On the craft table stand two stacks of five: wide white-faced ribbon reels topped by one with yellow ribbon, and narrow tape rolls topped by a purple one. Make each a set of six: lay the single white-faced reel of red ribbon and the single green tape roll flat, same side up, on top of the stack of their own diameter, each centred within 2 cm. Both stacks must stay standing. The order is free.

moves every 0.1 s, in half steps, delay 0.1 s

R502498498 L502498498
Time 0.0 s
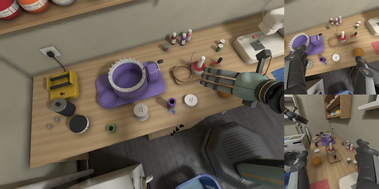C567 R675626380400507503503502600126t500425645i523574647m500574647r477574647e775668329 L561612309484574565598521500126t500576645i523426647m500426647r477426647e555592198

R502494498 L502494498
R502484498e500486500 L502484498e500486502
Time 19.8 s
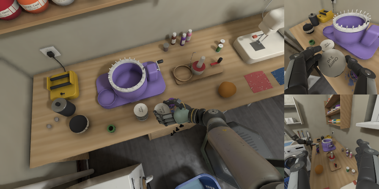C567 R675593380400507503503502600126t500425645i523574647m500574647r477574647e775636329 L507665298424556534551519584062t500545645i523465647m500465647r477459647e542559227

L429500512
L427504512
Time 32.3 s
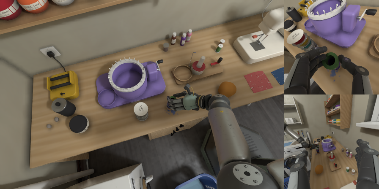C567 R675593380400507503503502600126t500425645i523574647m500574647r477574647e775635329 L526678316433565536564527572031t500526645i523480645m500478646r477472647e540581232

hold
L502502500t500496499m500502500r500506499
L502504500t500499500m500501500r500502500
Lt500501500m500499500r500499500
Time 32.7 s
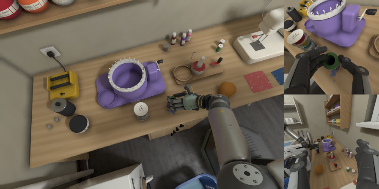C567 R675593380400507503503502600126t500425645i523574647m500574647r477574647e775635329 L526678316433565536564527572031t500526645i523480645m500478646r477472647e540581232

Li500499500
Lt500501500i500498500m500499500
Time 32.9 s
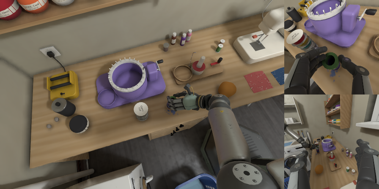C567 R675593380400507503503502600126t500425645i523574647m500574647r477574647e775635329 L527679316433565536564527572032t500527645i523480645m500477646r477470647e540581232

Lt500502500m500498500r500499500
Lt500504500i500496500m500496500r500497500
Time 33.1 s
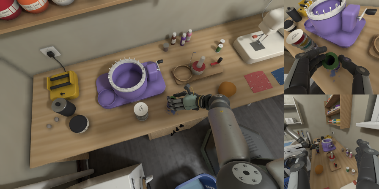C567 R675593380400507503503502600126t500425645i523574647m500574647r477574647e775635329 L526679316433565536564527572033t500527645i523479645m500476646r477470647e540581232

L500498496t500507500i500490501m500490501r500493500
L500480496t500510500i500487501m500485501r500490499
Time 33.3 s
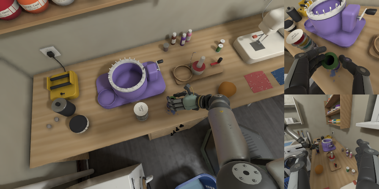C567 R675593380400507503503502600126t500425645i523574647m500574647r477574647e775635329 L527679316433565536564527572037t500529645i523477646m500474646r477468647e540581232

L502460498t500512500i500485501m500481500r500486499
L504440500t500510500i500488500m500488500r500492499
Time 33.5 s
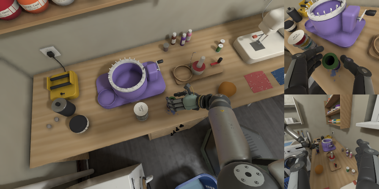C567 R674593380400507503503502600126t500425645i523574647m500574647r477574647e775635329 L527675316433565536565527571056t500536645i523467647m500462647r477460647e539578232

L502426500t500507500m500496500r500497500
L502420498i500496500r500502500
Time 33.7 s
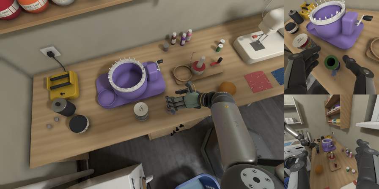C567 R674593380400507503503502600126t500425645i523574647m500574647r477574647e775635329 L527670316433565536565527571066t500540645i523461646m500457646r477456646e539576231

L502422498
L500432498
